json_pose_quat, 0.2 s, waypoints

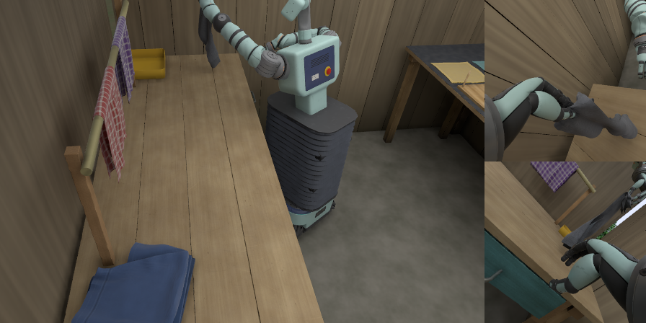R 473 -34 863, 23 36 -91, 50 76 42, 40, tips 13 13 104, 18 66 105, 4 66 105. L 662 153 1164, 0 -1 -100, -44 90 -1, 1, tips 11 -30 106, 18 -43 106, 4 -44 106. Base. Camera -1019 1434 1893, 55 -52 -66, -66 -75 4
{"right": {"position": [0.473, -0.034, 0.863], "rotation": [0.059, 0.278, 0.936, 0.208], "gripper": 0.040, "thumb": [0.013, 0.013, 0.104], "index": [0.018, 0.066, 0.105], "middle": [0.004, 0.066, 0.105]}, "left": {"position": [0.662, 0.153, 1.164], "rotation": [0.003, 0.228, -0.974, 0.004], "gripper": 0.001, "thumb": [0.011, -0.030, 0.106], "index": [0.018, -0.043, 0.106], "middle": [0.004, -0.044, 0.106]}, "base": [0.000, 0.000, 0.000]}

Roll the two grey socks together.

{"right": {"gripper": 0.041, "thumb": [0.013, 0.012, 0.105], "middle": [0.004, 0.066, 0.106]}, "left": {"position": [0.657, 0.160, 1.158], "rotation": [0.004, 0.190, -0.982, 0.004], "gripper": 0.000, "thumb": [0.019, -0.072, 0.081], "index": [0.015, -0.017, 0.090], "middle": [0.004, -0.029, 0.097]}}
